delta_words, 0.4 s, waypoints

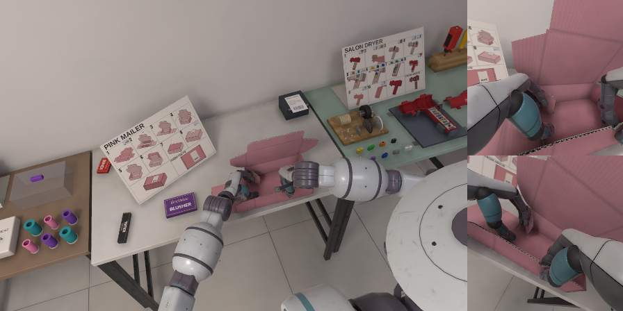R 98 1113 722, 1 100 -8, -23 8 97, 0, tips 21 47 153, 29 64 154, 6 64 154. L -44 1129 771, 59 75 29, 23 18 -96, 45, tips 22 -25 153, 29 -90 154, 6 -91 155. Base. Camera 2029, -8 77 64, 99 11 0

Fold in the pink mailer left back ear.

R right 1 down 9 near 1 tipaway 0 open 1t504531486i499479490m501491495 L right 16 down 2 away 22 tipaway 8 ccw 1 tipleft 5 open 1t500500500i500500500m500499500 B500500500
